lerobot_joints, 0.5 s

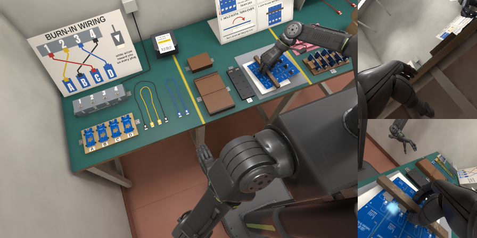R joints 48 41 -64 73 102 -71 -81, 489 -191 842, -6 1 -100, -14 99 2, 28, tips 12 18 105, 20 60 105, 5 59 105, -9 35 52, -18 32 48. L joints -24 39 -55 84 -113 -75 144, 248 220 745, 82 -1 -58, -58 0 -82, 79, tips 13 6 104, 18 -85 105, 4 -85 105, -10 -86 102, -23 -84 88. Torso joints 790. Base. Camera 5 346 1738, 41 -7 -91, -35 -93 -9
{"right_j1.pos": 48.1, "right_j2.pos": 41.5, "right_j3.pos": -64.3, "right_j4.pos": 72.6, "right_j5.pos": 101.6, "right_j6.pos": -70.6, "right_j7.pos": -81.1, "right_grip.pos": 35, "right_thumb_x.pos": 12.4, "right_thumb_y.pos": 18.4, "right_thumb_z.pos": 104.5, "right_index_x.pos": 20.1, "right_index_y.pos": 59.7, "right_index_z.pos": 105.5, "right_middle_x.pos": 5.2, "right_middle_y.pos": 59.3, "right_middle_z.pos": 105.0, "right_ring_x.pos": -8.6, "right_ring_y.pos": 34.5, "right_ring_z.pos": 52.3, "right_little_x.pos": -17.9, "right_little_y.pos": 32.3, "right_little_z.pos": 47.7, "left_j1.pos": -24.4, "left_j2.pos": 38.6, "left_j3.pos": -55.5, "left_j4.pos": 84.2, "left_j5.pos": -113.2, "left_j6.pos": -75.5, "left_j7.pos": 143.9, "left_grip.pos": 98, "left_thumb_x.pos": 12.7, "left_thumb_y.pos": 6.1, "left_thumb_z.pos": 104.4, "left_index_x.pos": 17.6, "left_index_y.pos": -85.2, "left_index_z.pos": 105.1, "left_middle_x.pos": 3.7, "left_middle_y.pos": -85.1, "left_middle_z.pos": 105.4, "left_ring_x.pos": -10.5, "left_ring_y.pos": -86.1, "left_ring_z.pos": 102.2, "left_little_x.pos": -23.4, "left_little_y.pos": -83.7, "left_little_z.pos": 88.1, "t1.pos": 789.7, "forward.pos": 0.0, "left.pos": 0.0, "turn_left.pos": 0.0}

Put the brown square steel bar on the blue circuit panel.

{"right_j1.pos": 52.4, "right_j2.pos": 50.5, "right_j3.pos": -66.2, "right_j4.pos": 86.2, "right_j5.pos": 105.7, "right_j6.pos": -71.1, "right_j7.pos": -73.9, "right_grip.pos": 35, "right_thumb_x.pos": 11.7, "right_thumb_y.pos": 17.6, "right_thumb_z.pos": 104.1, "right_index_x.pos": 20.1, "right_index_y.pos": 59.5, "right_index_z.pos": 105.5, "right_middle_x.pos": 5.2, "right_middle_y.pos": 59.4, "right_middle_z.pos": 105.0, "right_ring_x.pos": -8.6, "right_ring_y.pos": 34.3, "right_ring_z.pos": 55.1, "right_little_x.pos": -17.7, "right_little_y.pos": 32.1, "right_little_z.pos": 49.6, "left_j1.pos": -24.4, "left_j2.pos": 38.6, "left_j3.pos": -55.5, "left_j4.pos": 84.1, "left_j5.pos": -113.3, "left_j6.pos": -75.5, "left_j7.pos": 143.9, "left_grip.pos": 97, "left_thumb_x.pos": 12.6, "left_thumb_y.pos": 6.4, "left_thumb_z.pos": 105.1, "left_index_x.pos": 17.7, "left_index_y.pos": -85.0, "left_index_z.pos": 104.6, "left_middle_x.pos": 3.7, "left_middle_y.pos": -84.6, "left_middle_z.pos": 105.3, "left_ring_x.pos": -10.5, "left_ring_y.pos": -86.1, "left_ring_z.pos": 102.2, "left_little_x.pos": -23.7, "left_little_y.pos": -84.6, "left_little_z.pos": 87.1, "t1.pos": 790.0, "forward.pos": -0.1, "left.pos": 0.0, "turn_left.pos": 0.0}
